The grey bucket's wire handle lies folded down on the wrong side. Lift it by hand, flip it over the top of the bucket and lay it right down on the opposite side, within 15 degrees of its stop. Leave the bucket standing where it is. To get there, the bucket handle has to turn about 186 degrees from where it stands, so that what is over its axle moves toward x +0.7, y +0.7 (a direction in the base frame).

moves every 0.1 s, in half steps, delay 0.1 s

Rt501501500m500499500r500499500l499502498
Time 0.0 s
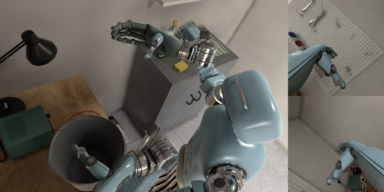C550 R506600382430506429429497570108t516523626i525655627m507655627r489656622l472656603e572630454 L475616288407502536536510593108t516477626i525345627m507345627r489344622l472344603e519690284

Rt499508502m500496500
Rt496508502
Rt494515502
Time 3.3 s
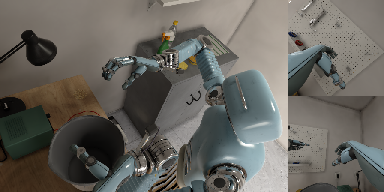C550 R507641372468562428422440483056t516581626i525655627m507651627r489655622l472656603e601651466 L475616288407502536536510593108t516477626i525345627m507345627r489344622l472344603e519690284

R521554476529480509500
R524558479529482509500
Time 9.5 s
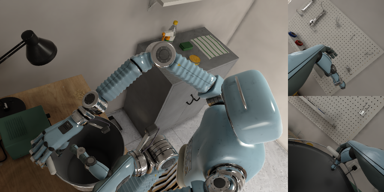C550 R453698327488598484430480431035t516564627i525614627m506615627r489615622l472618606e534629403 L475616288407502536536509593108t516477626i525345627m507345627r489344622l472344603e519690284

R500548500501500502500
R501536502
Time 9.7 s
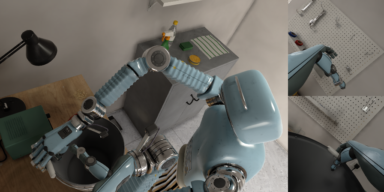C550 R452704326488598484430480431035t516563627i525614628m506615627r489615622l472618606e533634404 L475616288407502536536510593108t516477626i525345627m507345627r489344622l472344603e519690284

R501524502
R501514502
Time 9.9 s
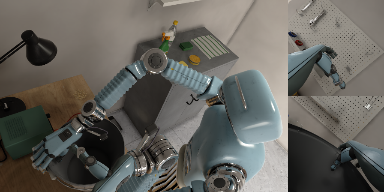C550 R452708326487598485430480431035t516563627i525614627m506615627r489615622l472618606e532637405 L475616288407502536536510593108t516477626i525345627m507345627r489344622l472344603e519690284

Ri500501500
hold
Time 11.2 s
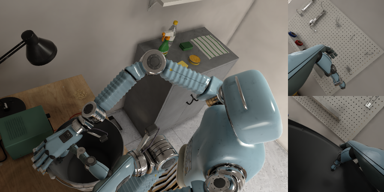C550 R452707326488598484430480432046t516558627i525621628m506621628r489622623l472624607e533636405 L475616288407502536536510593108t516477626i525345627m507345627r489344622l472344603e519690284

R503436500t500476501i500525499m500521500r500526501l500529499
R508416503t500481499m500519499r500520499l501517499
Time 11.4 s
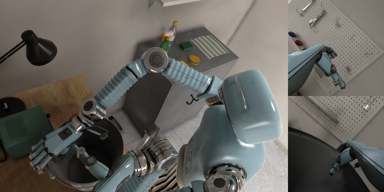C550 R452700326488598484429480432082t516541628i525639627m506638628r489639624l472648607e534630404 L475616288407502536536510593108t516477626i525345627m507345627r489344622l472344603e519690284

R516406510t501492499i500510500r500511498l501503500
R531404520t500494499l501500500
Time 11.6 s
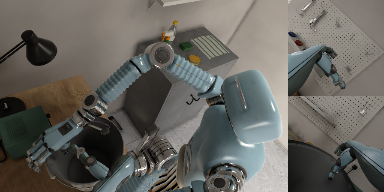C550 R454690327487598484430480432098t516532627i525646627m506648627r489649623l473652606e537620402 L475616288407502536536510593108t516477626i525345627m507345627r489344622l472344603e519690284

R546412529t500495499m500502500
R556430533l500501500
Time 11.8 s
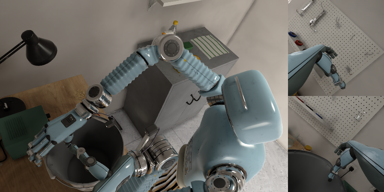C550 R459680330487598484429480432102t516530628i525649627m506649627r489650623l473653606e543610405 L475616288407502536536510593108t516477626i525345627m507345627r489344622l472344603e519690284

R557450535
R545470530t500499499
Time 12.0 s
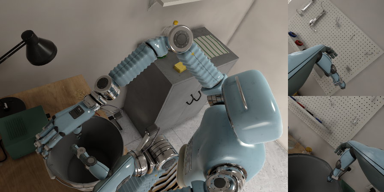C550 R465674334487598484429480432105t516528627i525649627m507650627r489650622l473652606e548605409 L475616288407502536536510593108t516477626i525345627m507345627r489344622l472344603e519690284

R531486520
R516496510
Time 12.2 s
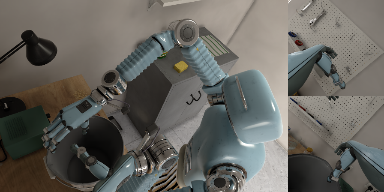C550 R468672337487598484429480432105t516528627i525649627m507650627r489650622l473651607e551603412 L475616288407502536536510593108t516477626i525345627m507345627r489344622l472344603e519690284

hold
hold
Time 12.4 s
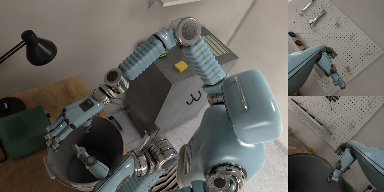C550 R469672337488598484429480432105t516528627i525649627m507650627r489650622l473651607e552602413 L475616288407502536536510593108t516477626i525345627m507345627r489344622l472344603e519690284

hold
hold
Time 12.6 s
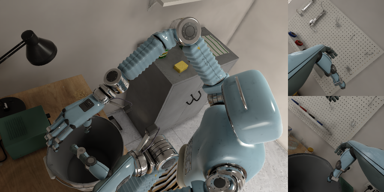C550 R469672337488598484429480432105t516528627i525649627m507650627r489650622l473651607e552602412 L475616288407502536536510593108t516477626i525345627m507345627r489344622l472344603e519690284

hold
hold
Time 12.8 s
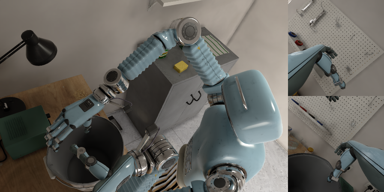C550 R469672337488598484429480432105t516528627i525649627m506650627r489650622l473651607e552602412 L475616288407502536536510593108t516477626i525345627m507345627r489344622l472344603e519690284

hold
hold
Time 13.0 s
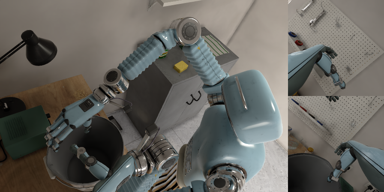C550 R469672337488598484429480432105t516528627i525649627m506650627r489650622l473651607e552602412 L475616288407502536536510593108t516477626i525345627m507345627r489344622l472344603e519690284

hold
hold
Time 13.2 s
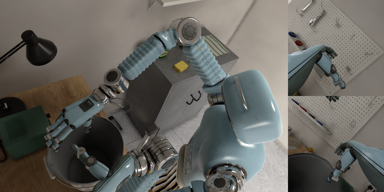C550 R469672337488598484429480432105t516528627i525649627m506650627r489650622l473651607e552602412 L475616288407502536536510593108t516477626i525345627m507345627r489344622l472344603e519690284

done
